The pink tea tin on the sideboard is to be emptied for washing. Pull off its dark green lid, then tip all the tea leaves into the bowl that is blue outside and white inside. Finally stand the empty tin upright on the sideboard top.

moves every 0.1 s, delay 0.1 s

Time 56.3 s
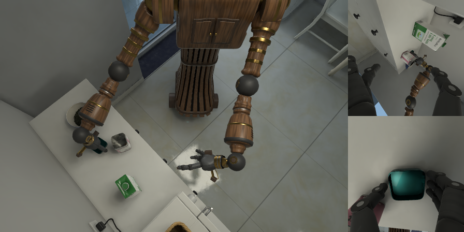C571 R393806308500600500415500552100t500443645i523559647m500560647r477560647e434733383 L514767280415553506450425456114t500566645i523398629m500435647r477398629e581727360

Rm500503500
R501499500
hold
hold
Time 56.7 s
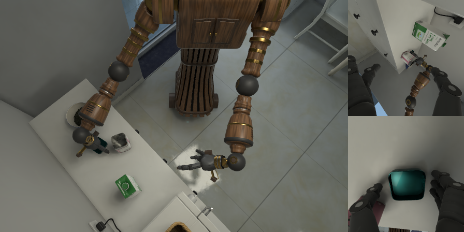C571 R393806308500600500414500552109t500436645i523563647m500563647r477563647e434733383 L514767280415553506450425456114t500566645i523398629m500435647r477398629e582728360

hold
hold
hold
R500498501
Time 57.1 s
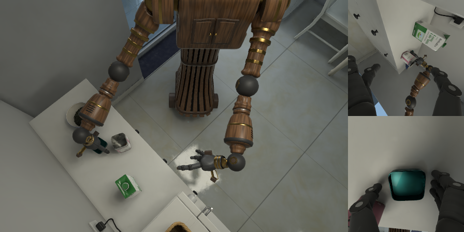C571 R393806308500600500415500552110t500435645i523563647m500563647r477563647e434733383 L514767280415553506450425456114t500566645i523398629m500435647r477398629e581728360

R500496500 L500499501
R500492498 L500500499
R500481497501500500500 L500500499
R499469498 L501499500
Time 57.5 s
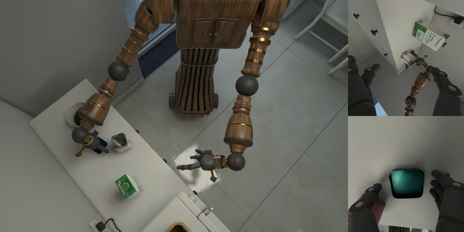C571 R393803308500600500414500552110t500435645i523563647m500563647r477563647e434733383 L514767280415553506450425455114t500566645i523398629m500435647r477398629e581728360

R499460500
R500457501
R500456501
R500458502 L499500500
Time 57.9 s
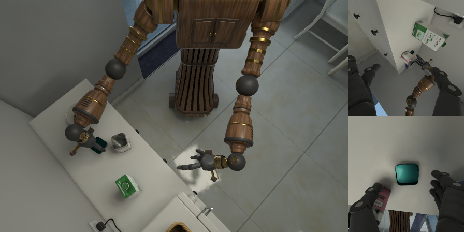C571 R393786308500600500415500552110t500435645i523563647m500563647r477563647e431731385 L514767280415553506450425456114t500566645i523398629m500435647r477398629e582728360

R500462502
R500468502
R501477502
R501486502
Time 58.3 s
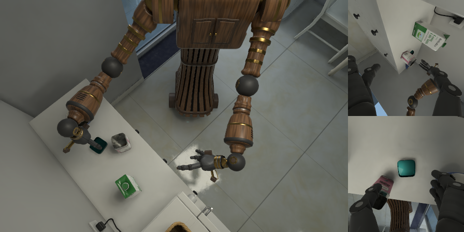C571 R393771308500600500414500552110t500435645i523563647m500563647r477563647e427728385 L514767280415553506450425455114t500566645i523398629m500435647r477398629e581727360

hold
hold
hold
R500499501
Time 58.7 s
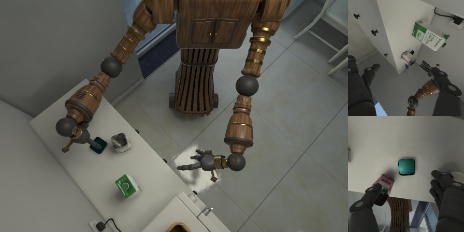C571 R394769308500600501414500552110t500435645i523563647m500563647r477563647e427728385 L514767280415553506451425455114t500566645i523398629m500435647r477398629e582727360

hold
R499500500 L500499500
hold
hold
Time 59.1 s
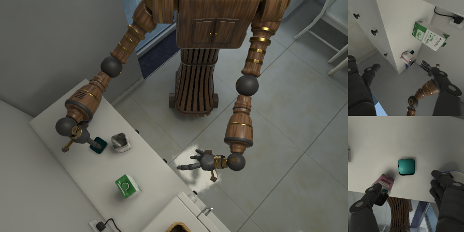C571 R393769308500600501415500552110t500435645i523563647m500563647r477563647e427727385 L514767280415553506450425456114t500566645i523398629m500435647r477398629e582727360

hold
hold
R501499500 L501500500
hold
hold
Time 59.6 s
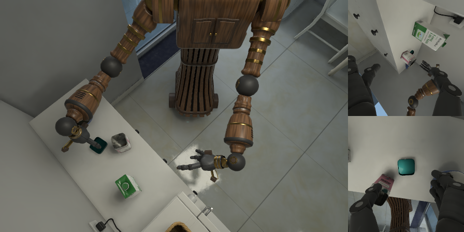C571 R393768308500600500415500552110t500435645i523563647m500563647r477563647e427727385 L514767280415553506450425456114t500566645i523398629m500435647r477398629e581727360

hold
hold
hold
hold
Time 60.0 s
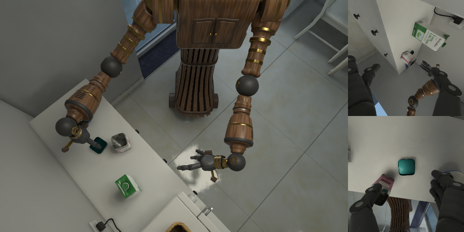C571 R393768308500600501415500552110t500435645i523563647m500563647r477563647e427727385 L514767280415553506450425455114t500566645i523398629m500435647r477398629e582727360

R500499501
R501499500 L501499501
R502500498
hold
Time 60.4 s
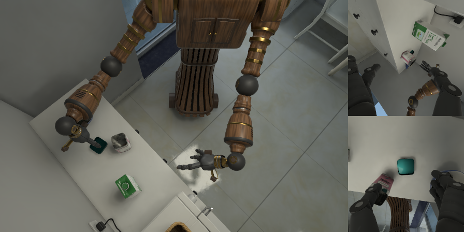C571 R393768309500600500415500552110t500435645i523563647m500563647r477563647e427727386 L514767281415553506450425456114t500566645i523398629m500435647r477398629e581728360

hold
L500499500
hold
hold
L499500501
hold
hold
hold
hold
R500499501 L501499501
R499500501 L499500500
hold
L499499500
hold
hold
R500499500
hold
R501499499 L501500500
hold
R500499502
R500499502
R501500499 L501500500
hold
hold
R500499500
hold
hold
hold
hold
hold
hold
L499499501
hold
hold
R500499501 L500499501
R499500501 L499500500
hold
hold
hold
hold
hold
hold
R501499499 L501500500
hold
L501499501
R500499501
R501500500 L501499500
hold
L500500500
R500499500
hold
hold
R499500502
hold
hold
R500499500
hold
hold
hold
R500499501 L500499501
R499500501 L499500500
hold
hold
hold
hold
L500499500
R501500499 L501499500
hold
hold
hold
hold
R500498501 L500499501
R501499500 L501500500
R501500499
R501500499
hold
L500499501
hold
hold
L499500500
hold
hold
L500498501
hold
L499500500
hold
hold
hold
hold
R501500499
R501500499 L501500500
L501500500
hold
hold
hold
hold
hold
hold
R501499500 L501499500
R502500498
hold
hold
hold
L500499501
hold
R499499501 L499500500
hold
hold
hold
hold
R501499501 L501499501
R499500501 L499499500
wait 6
R501500499
hold
R501499501
R500498502499500500500 L500499502
hold
hold
hold
R502500498 L502500499
hold
hold
hold
R498499502 L498500501
hold
hold
hold
hold
R501499501 L501499501
R499500501 L499499500
done
